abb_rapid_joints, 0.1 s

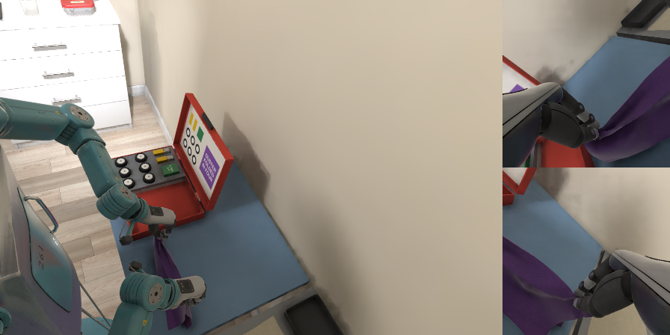R joints 7 22 -41 122 -9 -85 50, 371 -130 117, 0 0 -100, 100 -7 0, 0, tips 14 36 125, 22 48 125, 5 48 125. L joints 50 32 -90 117 10 -83 86, 381 82 116, 0 0 -100, -100 7 0, 0, tips 15 -38 125, 24 -48 125, 5 -49 124. Torso joints 412. Base. Camera 228 -423 986, 45 53 -72, 85 -51 16
T_ROB_R: MoveAbsJ [7.0,22.3,-41.2,122.2,-9.0,-85.3,49.5], vmax, fine, tool0;
T_ROB_R: g_MoveTo 0.0;
T_ROB_R: Set_thumb [14.1,35.8,124.7];
T_ROB_R: Set_index [21.9,48.2,125.0];
T_ROB_R: Set_middle [4.9,48.4,125.3];
T_ROB_L: MoveAbsJ [50.2,32.4,-89.9,117.1,10.3,-82.7,85.9], vmax, fine, tool0;
T_ROB_L: g_MoveTo 0.0;
T_ROB_L: Set_thumb [15.0,-38.4,124.6];
T_ROB_L: Set_index [24.0,-48.2,125.1];
T_ROB_L: Set_middle [5.0,-49.1,124.2];
Set_torso [412.2];
Set_base [0.0,0.0,0.0];

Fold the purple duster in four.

T_ROB_R: MoveAbsJ [9.2,21.1,-40.6,113.8,-7.9,-79.0,49.4], vmax, fine, tool0;
T_ROB_R: Set_thumb [17.0,59.5,115.7];
T_ROB_R: Set_index [18.7,33.8,118.2];
T_ROB_R: Set_middle [4.2,41.8,120.9];
T_ROB_L: MoveAbsJ [49.7,30.5,-89.5,108.5,10.1,-75.9,84.4], vmax, fine, tool0;
T_ROB_L: Set_thumb [17.5,-60.7,115.7];
T_ROB_L: Set_index [18.8,-33.8,118.8];
T_ROB_L: Set_middle [5.0,-43.7,121.4];
Set_base [0.0,0.1,0.0];
